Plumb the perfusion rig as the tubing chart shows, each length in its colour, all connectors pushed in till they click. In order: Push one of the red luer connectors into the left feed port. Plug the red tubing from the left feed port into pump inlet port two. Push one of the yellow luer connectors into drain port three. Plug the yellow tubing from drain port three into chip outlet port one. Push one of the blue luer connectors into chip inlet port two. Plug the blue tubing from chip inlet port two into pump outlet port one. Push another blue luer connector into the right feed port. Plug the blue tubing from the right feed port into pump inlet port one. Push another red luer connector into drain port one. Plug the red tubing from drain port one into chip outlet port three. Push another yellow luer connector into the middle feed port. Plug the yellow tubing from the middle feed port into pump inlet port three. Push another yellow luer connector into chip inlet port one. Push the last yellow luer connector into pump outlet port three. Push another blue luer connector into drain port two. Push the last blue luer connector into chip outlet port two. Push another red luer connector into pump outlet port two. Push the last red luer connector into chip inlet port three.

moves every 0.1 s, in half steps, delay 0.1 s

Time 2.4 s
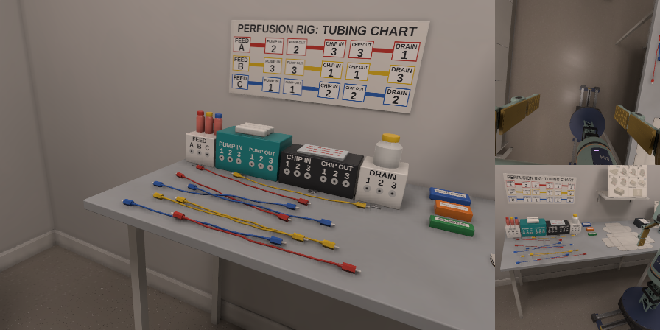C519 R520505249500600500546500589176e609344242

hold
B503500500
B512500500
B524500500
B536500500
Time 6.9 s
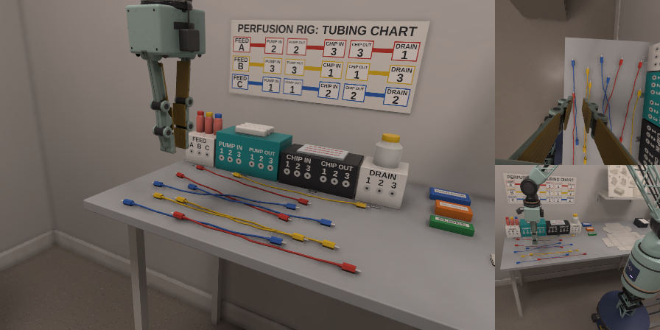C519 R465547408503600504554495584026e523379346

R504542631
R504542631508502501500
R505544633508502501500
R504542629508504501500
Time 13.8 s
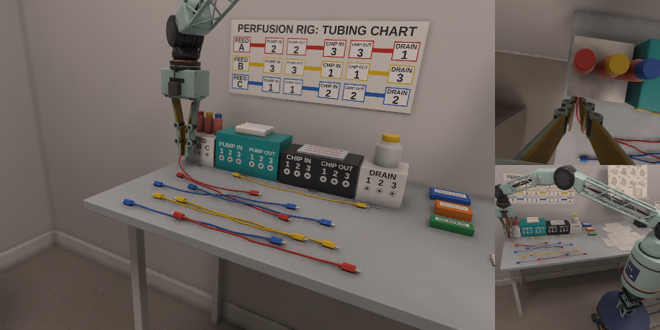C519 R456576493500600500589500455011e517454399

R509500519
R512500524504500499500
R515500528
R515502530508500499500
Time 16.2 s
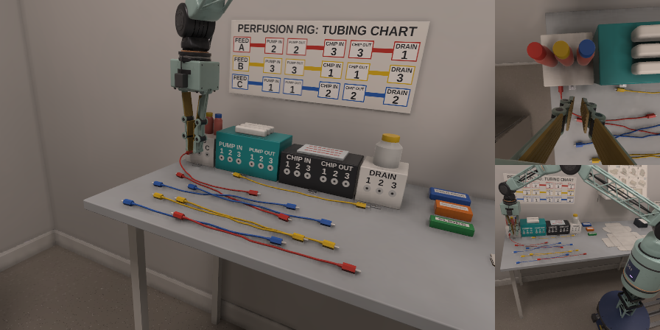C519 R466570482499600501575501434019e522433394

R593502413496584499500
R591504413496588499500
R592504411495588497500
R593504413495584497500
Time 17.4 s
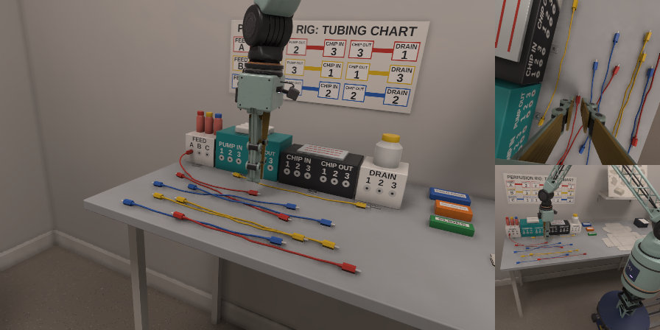C519 R509574441499600501467501405019e543394379

hold
hold
R490514504500502500507
R483530505
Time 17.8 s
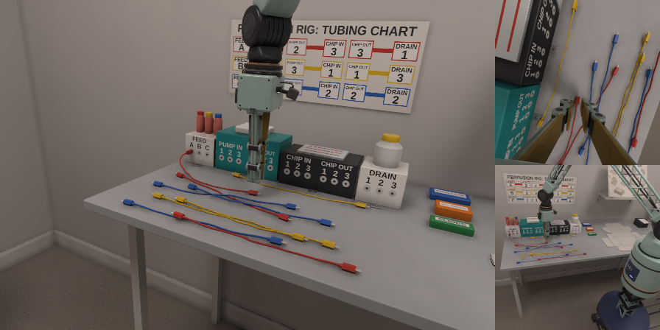C519 R509574441500600500468500405019e543395379

R481542505
R486542502
R494532501
R498524500
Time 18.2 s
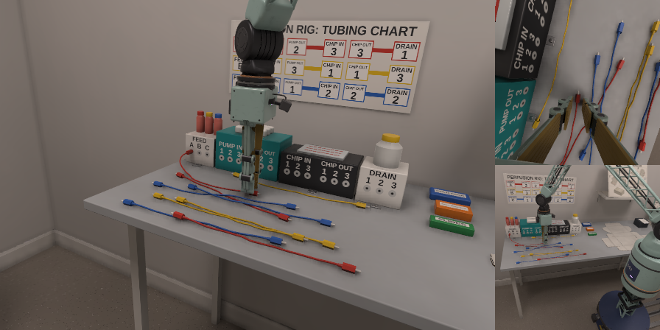C519 R506582442500600500467500406026e539400382

R500512502
hold
R500500500500502500500
hold
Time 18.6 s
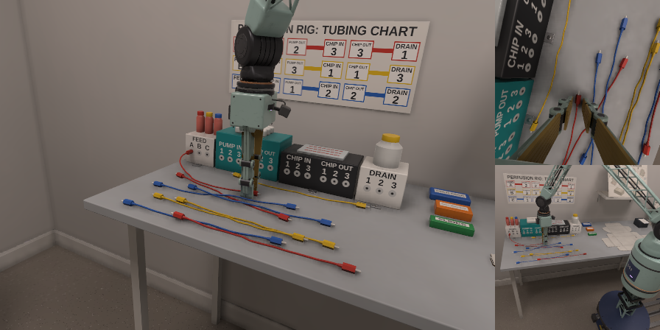C519 R506584442500600500467500406026e538402383

hold
R500502500500500500474
hold
hold
R500500500
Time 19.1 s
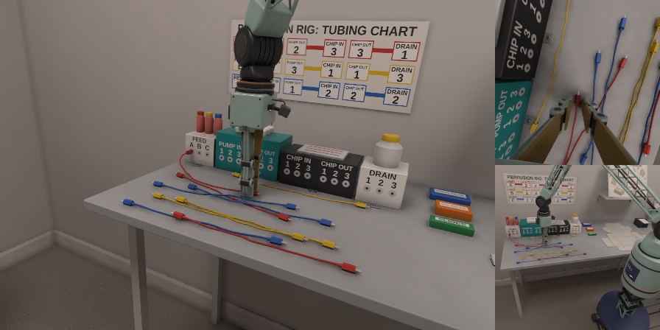C519 R506585442500600500466500406019e538403383

hold
hold
R500496502500498500500
R497480505500496500500
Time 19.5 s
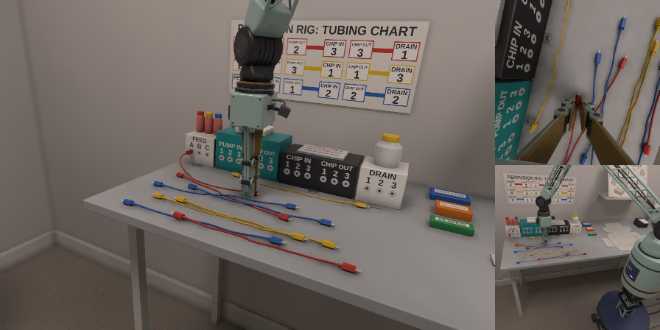C519 R506585442500600500466500406012e538403383

R492460510500490500500
R483446521500466500500
R477446532500438500500
R467462546500420500500
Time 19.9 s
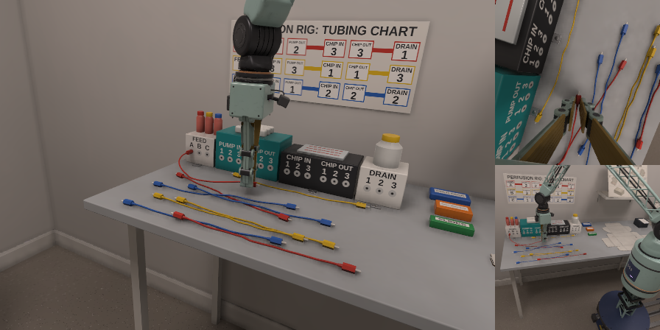C519 R504577444500600500477500403011e539399381

R459480558500414500500
R454492563500414500500
R454494563500412500500
R454492563502412502500
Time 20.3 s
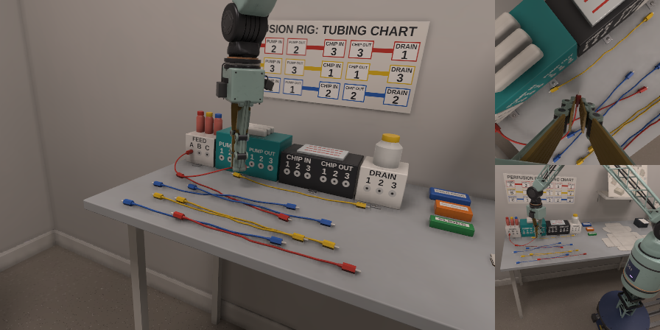C519 R497572455501600499536499407011e537403383

R454494563503414504500
R462502559503426504500
R473516553505446503500
R487530543504470501500
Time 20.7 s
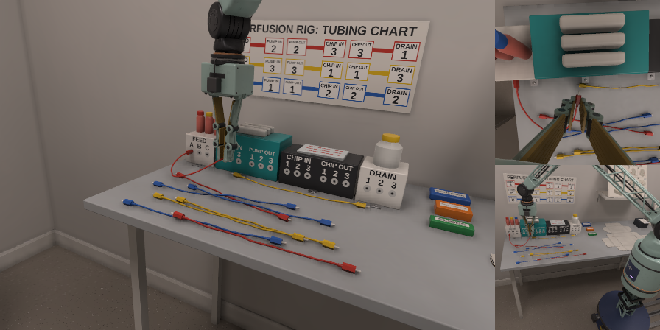C519 R488570467501600498582498443011e533413388

R499534527
R504526513502498502500
R503512506
hold
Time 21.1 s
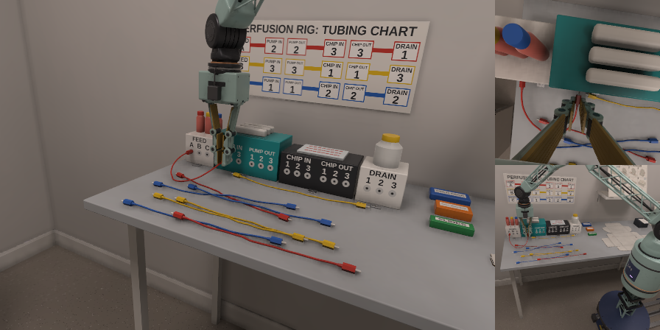C519 R486576474501600499589499455011e532420392

hold
hold
R503500506
R506500511
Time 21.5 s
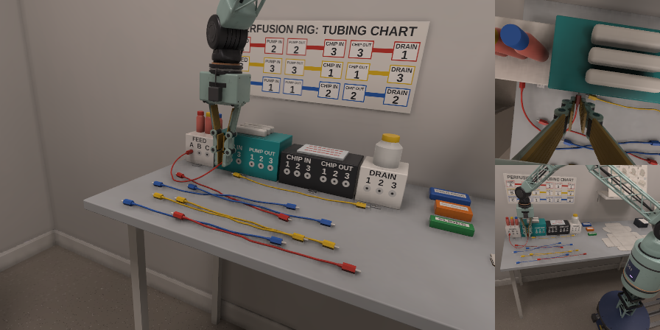C519 R486576474500600500589500455011e532420392

R506502513
R506500513
R506500511502500500500
R506500511
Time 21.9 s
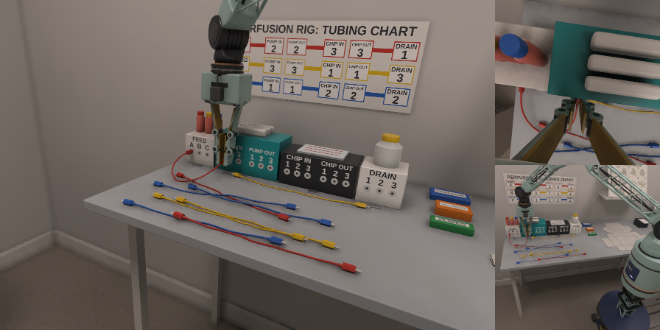C519 R487576476500600500589500455011e533421394

R506500511504500499500
R506500513
hold
R504500511
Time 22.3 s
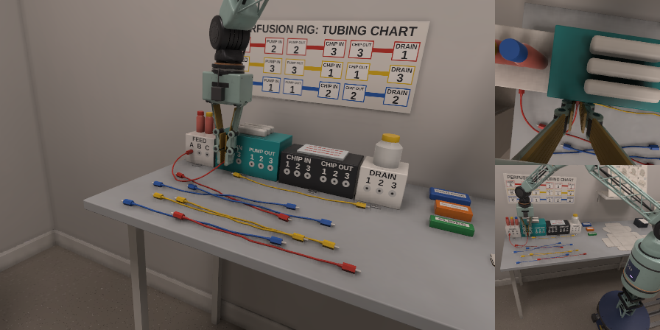C519 R488576477500600500589500455011e533421394

hold
hold
R507500517506500497500
R510500523
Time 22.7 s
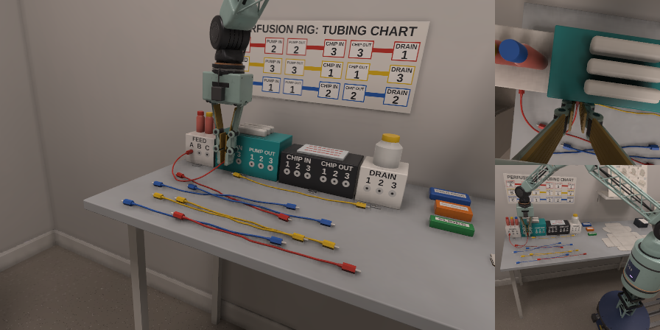C519 R488576477500600500589500455011e533421394

R513500526
R513500530508500499500
hold
R511500527508500499500
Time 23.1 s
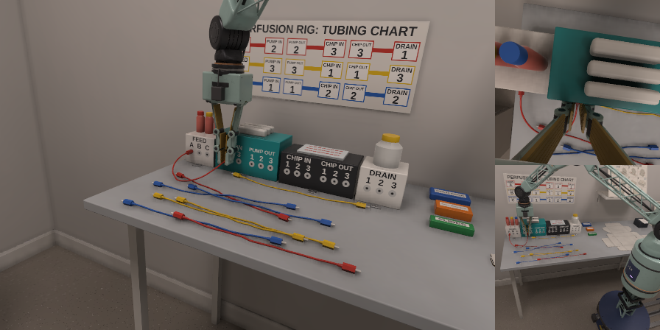C519 R488576478501600501589500454011e533422395

R504500513504500499500
R501498506502500500500
R500498500500500500500
R500498498
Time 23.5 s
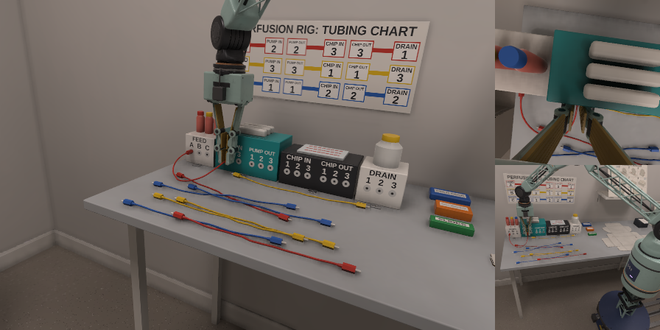C519 R489576479500600500589500455011e534422395

R500498498
hold
hold
R500498498498500500510
R499498496498500500508
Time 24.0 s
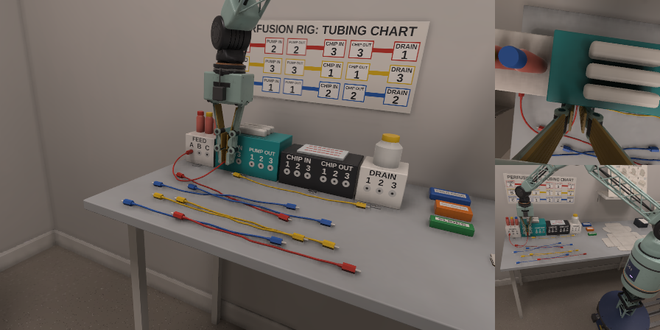C519 R489576479500600500589500455011e534422395

hold
hold
R499492496
R496472489
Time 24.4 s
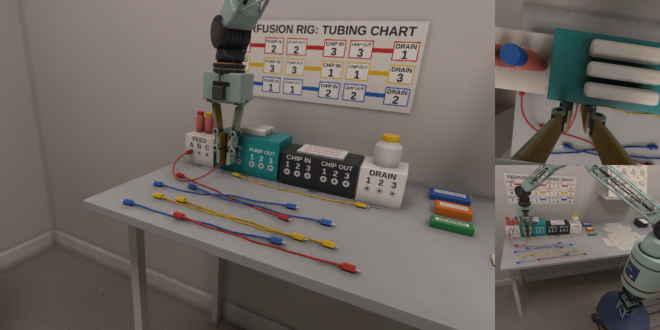C519 R488576478500600499589500455020e534422395

R514462475502506500500
R550468459502514500500
R586484445500530502500
R605494439501548504500
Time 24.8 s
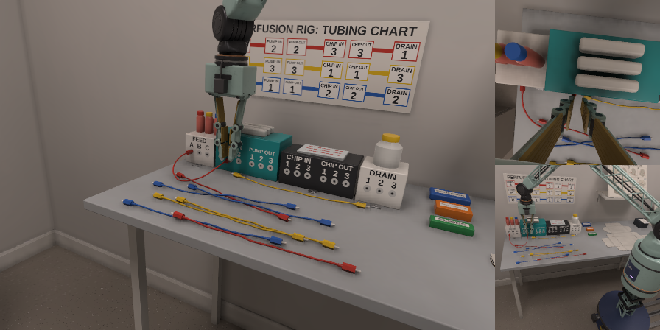C519 R492570473500600501587500451019e536413390

R613498436500560502500
R612500434500566500500
R610500430500570500500
R609502428500570500500
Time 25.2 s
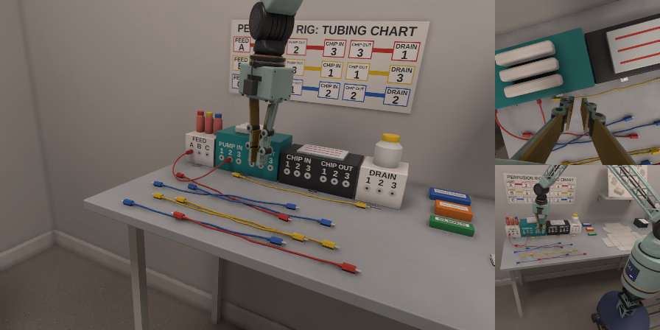C519 R514570460497600504561505421019e549398385

R611502428500570500500
R612502432500570498500
R613502436499572496500
R613502440499572496500
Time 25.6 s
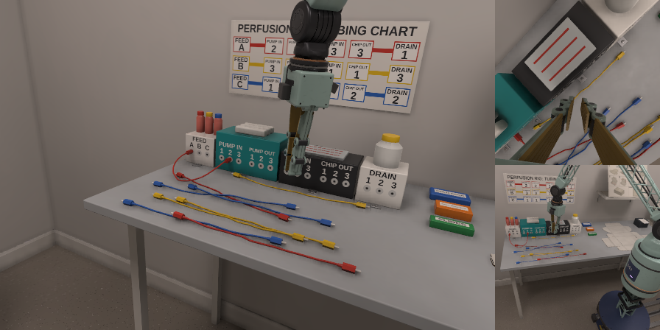C519 R537570446497600508515508402020e561386379

R612502444499564496500
R607500449499552496500
R596502457497538496500
R584506467497524496500
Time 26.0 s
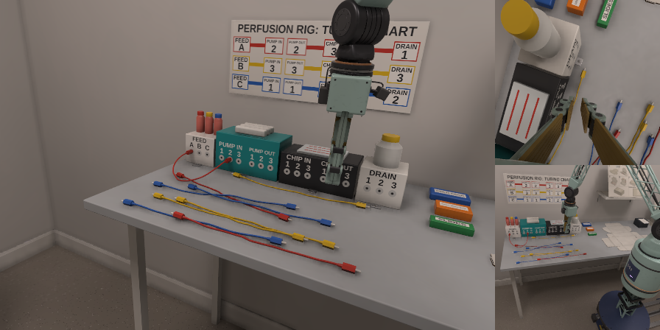C519 R560570434501600510471509405020e572380376

R565506479497512494500
R548506486
R527504493497502496500
hold
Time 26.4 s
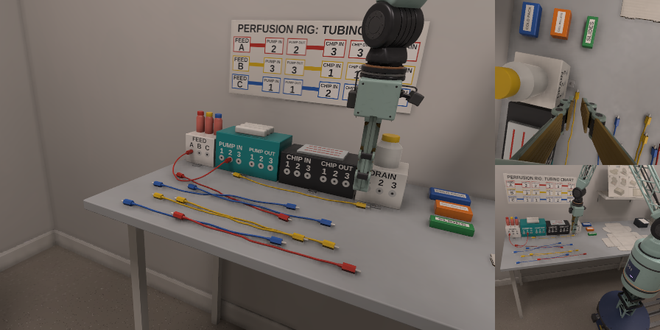C519 R574571428503600509460509409020e580378376

R502500502
R500500502
hold
hold
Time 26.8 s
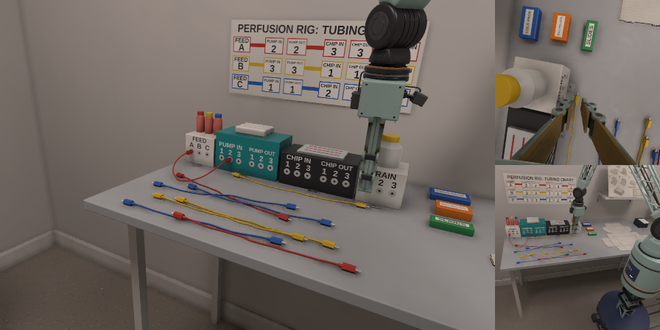C519 R575571428504600508459509409020e581378376

R489518504500502500500
R481536509500504500500
R484550513498506500500
R493548509
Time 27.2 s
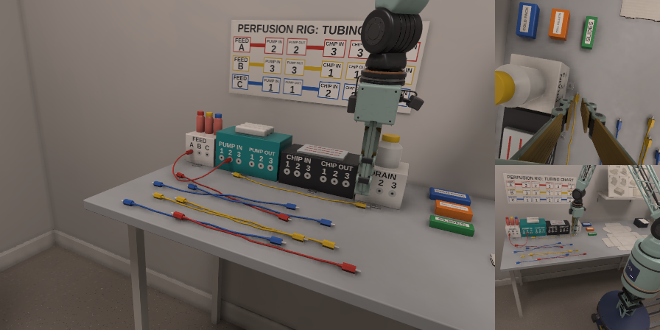C519 R574575429504600508458509410020e579381379

R499542506500502502500
R501532504
R502514500498500502500
R499506496494500503500
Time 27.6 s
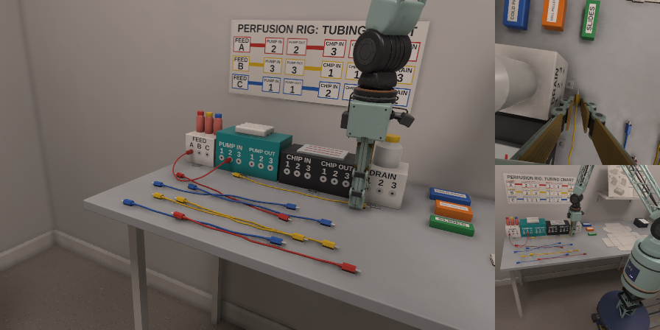C519 R573584431504600506456507410019e578388386

R499504496491500506500
R500506498491500506500
hold
R500504500496500501500
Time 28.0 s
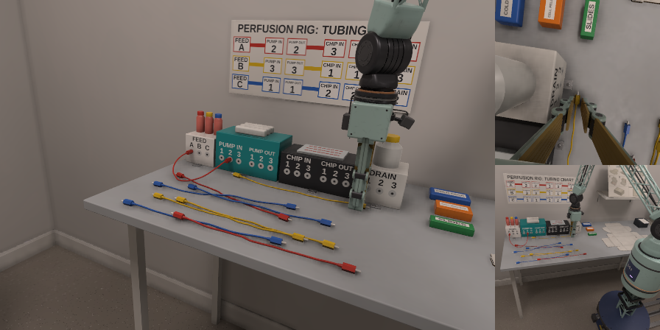C519 R573585430501600501456502410019e580390388

hold
R500504500500500500500
hold
hold
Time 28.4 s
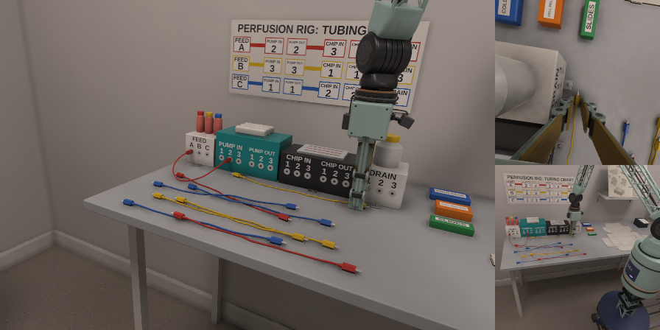C519 R573585430500600499456500410019e580390388

R500504500500500500490
R500504500500500500490
R500504500500500500490
R498502500500500500486
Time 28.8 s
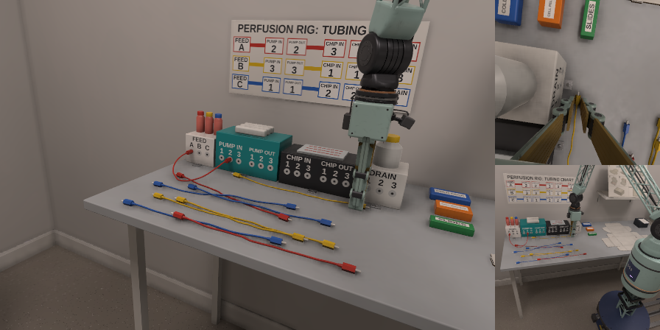C519 R573585430500600500456500410013e580390388

hold
hold
hold
hold
